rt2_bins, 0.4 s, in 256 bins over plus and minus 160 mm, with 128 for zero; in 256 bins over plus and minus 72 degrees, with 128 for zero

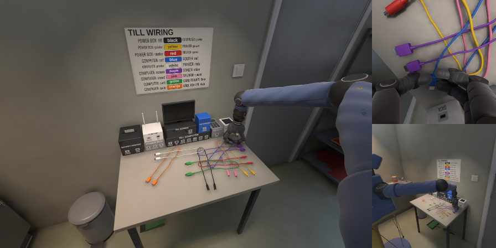R 840 -594 812, 10 -6 -99, 53 85 0, 6, tips 0 -16 159, 15 11 160, -15 13 161. Base. Head -17 32. Camera 142 -34 1498, 81 -24 -54, -29 -96 0

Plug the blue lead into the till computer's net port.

0 127 151 153 129 128 131 255 128 130 126 128 126 127 128 123 126 128 128 128 128 128
